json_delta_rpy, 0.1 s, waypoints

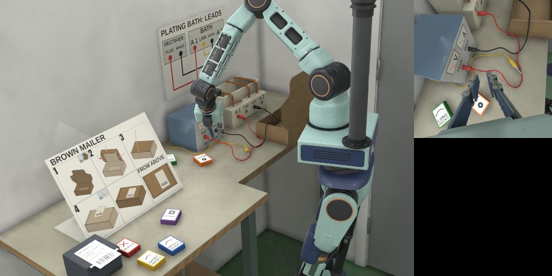R 475 -65 95, 9 -51 -85, -99 -15 -2, 23. Base. Camera -263 1684 993, 37 -82 -43, -93 -37 -8

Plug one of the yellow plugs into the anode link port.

{"arm": {"position": {"x": 16.6, "y": 12.9, "z": -8.5}, "rotation": {"roll": -8.2, "pitch": -1.3, "yaw": -2.9}, "grip": 0.15}, "base": {"forward": -0.2, "left": 0.3, "turn_left": 0.0}}
